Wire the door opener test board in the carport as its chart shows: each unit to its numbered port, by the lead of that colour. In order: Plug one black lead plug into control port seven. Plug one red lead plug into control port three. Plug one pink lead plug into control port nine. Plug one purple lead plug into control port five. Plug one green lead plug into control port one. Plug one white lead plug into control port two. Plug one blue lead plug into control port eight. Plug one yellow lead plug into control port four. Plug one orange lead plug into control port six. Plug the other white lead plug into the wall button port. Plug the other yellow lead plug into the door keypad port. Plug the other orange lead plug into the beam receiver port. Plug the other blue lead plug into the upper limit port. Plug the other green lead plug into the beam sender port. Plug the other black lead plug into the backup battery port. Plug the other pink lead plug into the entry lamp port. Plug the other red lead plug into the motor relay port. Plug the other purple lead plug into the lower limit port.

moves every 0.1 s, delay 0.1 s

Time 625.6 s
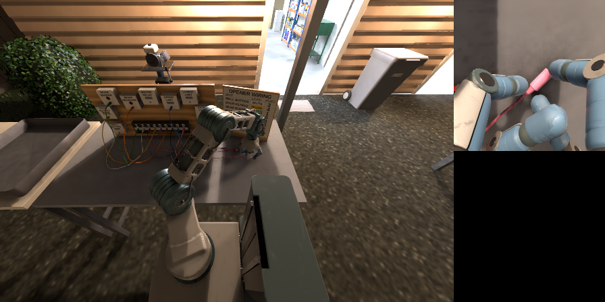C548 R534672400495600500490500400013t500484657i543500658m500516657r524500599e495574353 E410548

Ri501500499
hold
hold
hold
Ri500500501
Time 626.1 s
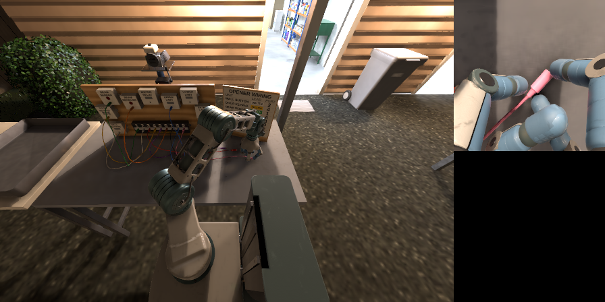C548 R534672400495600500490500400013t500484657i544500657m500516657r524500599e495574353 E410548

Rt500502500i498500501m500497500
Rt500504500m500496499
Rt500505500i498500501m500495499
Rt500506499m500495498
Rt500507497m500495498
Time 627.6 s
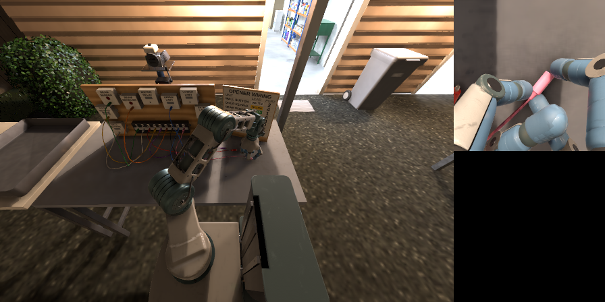C548 R534672400495600500490500400002t500492656i544500657m500513656r524500599e495574353 E410548

R500487499
R500485500
R500486500
R500490500
R500495500
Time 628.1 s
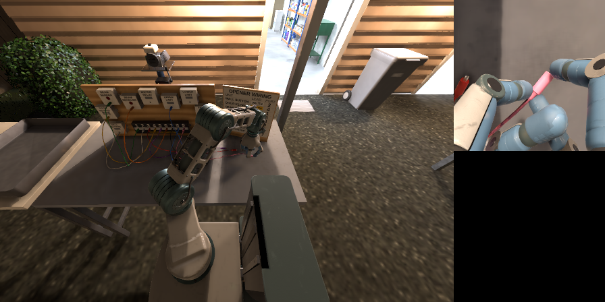C548 R534666400495600500490500400002t500492656i544500657m500513656r524500599e494571351 E410548

hold
hold
Ri492500501
hold
Ri491500500
Ri490500499
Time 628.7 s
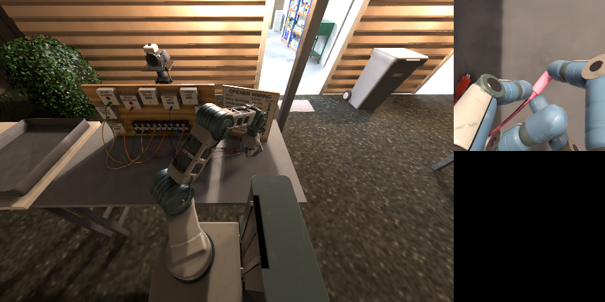C548 R534665400495600500490500400002t500492656i541500658m500513656r524500599e494571351 E410548

Ri489500498
Ri489500498
Ri490500498
hold
hold
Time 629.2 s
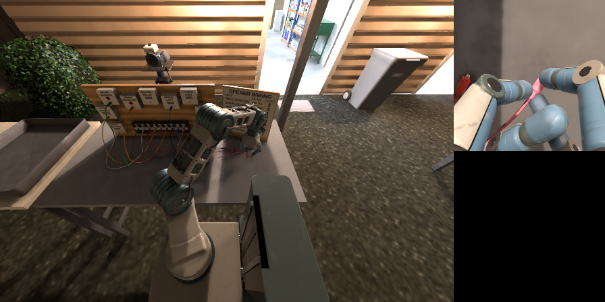C548 R534665400495600500490500400002t500492656i527500657m500513656r524500599e494571351 E410548

Ri498500501
Ri496500501
Ri494500501
hold
hold
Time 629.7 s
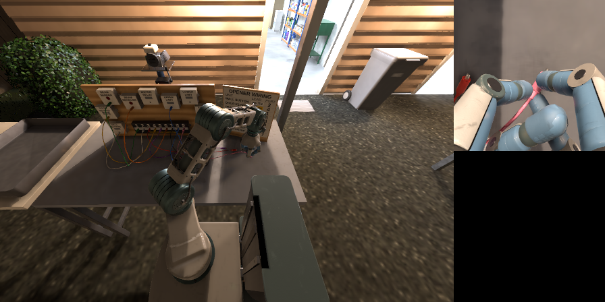C548 R534665400495600500490500400002t500492656i524500658m500513656r524500599e494571351 E410548

Ri496500498
hold
hold
hold
R499495498500498500500
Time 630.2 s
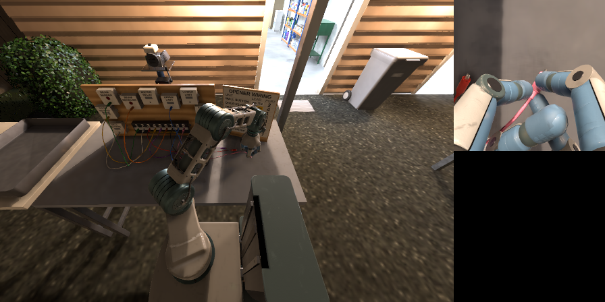C548 R534665400495600500490500400002t500492656i523500658m500513656r524500599e494571351 E410548

R497488495500496499500
R494479491500493497500
R490472486500490496500
R482471482500486494500
R475474479500482493500
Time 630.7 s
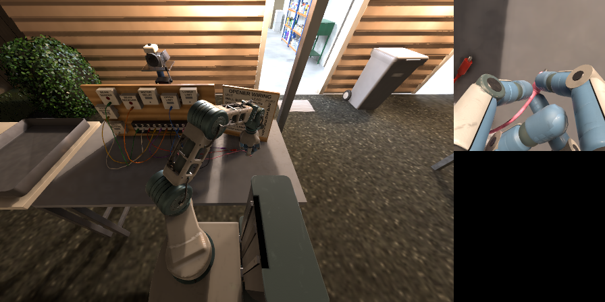C548 R532657397499600500500500400002t500492656i523500658m500513656r524500599e488565346 E410548

R468480478501480492500
R465484478501480491500
R464486477502480491500
R464486476503479491500
R465486476503479492500
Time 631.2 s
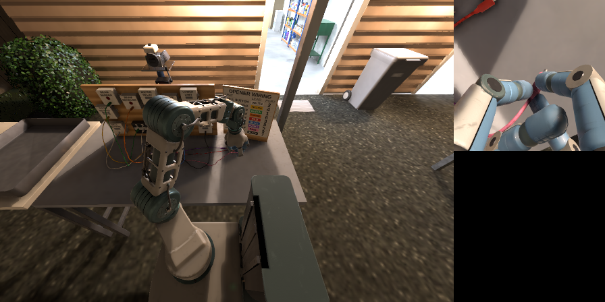C548 R516646385513599506536501407002t500492656i522500658m500513656r524500599e465553330 E410548

R464486477504480492500
R463485483505479492500
R462483489506478492500
R463482500507478493500
R465481510508478493500
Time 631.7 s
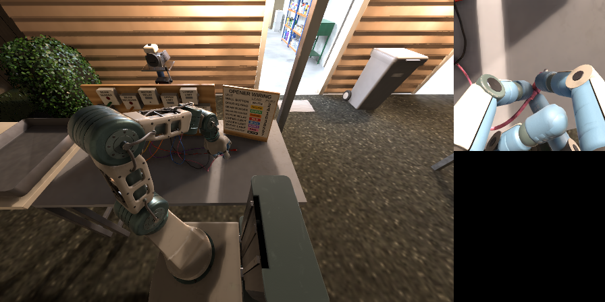C548 R496638375523594523570500428002t500492656i522500658m500513656r524500599e444546306 E410548

R465481515508478494500
R465481516509478495500
R466481517510478496500
R469481519510479497500
R475482525509481498500
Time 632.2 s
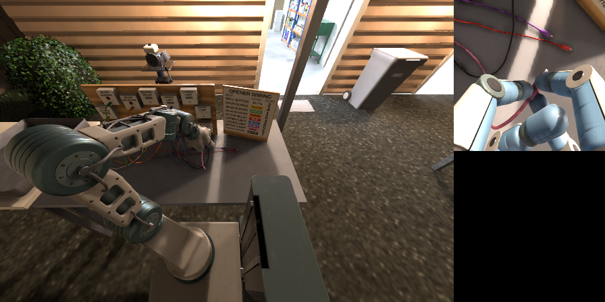C548 R477627383519586548593500463002t500492656i522500658m500513656r524500599e436545292 E410548

R481483531509484498500
R489485537507487499500
R494486540506489500500
R497487541506491500500
R497489540506492500500
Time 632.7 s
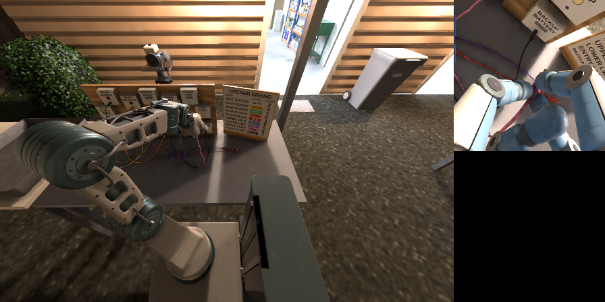C548 R467618401506578563600500491002t500492656i522500658m500513656r524500599e438545297 E410548

R498495537505493501500
R499503534504494501500
R499510528
R499514523502499500500
R500516519
